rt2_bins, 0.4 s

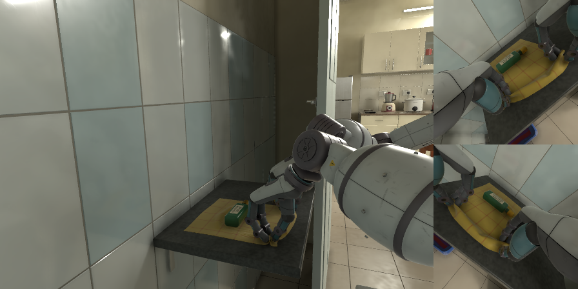R 736 84 21, -1 3 -100, 98 22 -1, 15, tips 21 35 154, 34 70 155, 9 73 155. L 728 279 17, 0 -3 -100, -99 15 0, 0, tips 23 -52 149, 33 -70 152, 9 -71 151. Base. Camera 569 885 356, 44 -88 -17, -90 -44 -4

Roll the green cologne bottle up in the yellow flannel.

0 129 128 129 128 128 128 255 128 133 128 128 122 128 128 123 128 130 128 128 128 128 128 254 128 124 128 128 131 128 128 131 128 128 128 128
